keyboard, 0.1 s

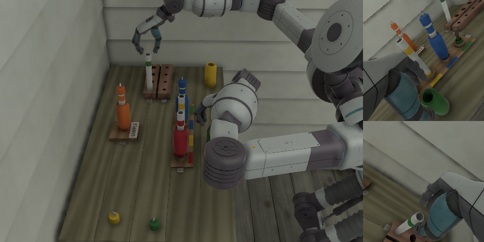R -156 986 1854, 0 100 0, -100 0 3, 42, tips 22 27 153, 34 89 155, 9 89 154. L 125 1091 1439, 0 100 0, 93 0 -37, 69, tips 21 -13 153, 34 -102 155, 9 -102 155. Base. Camera 1240, 0 60 80, 100 0 0

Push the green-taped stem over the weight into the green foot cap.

R> f13 x9 thumb 0 1 0 index 0 -1 0
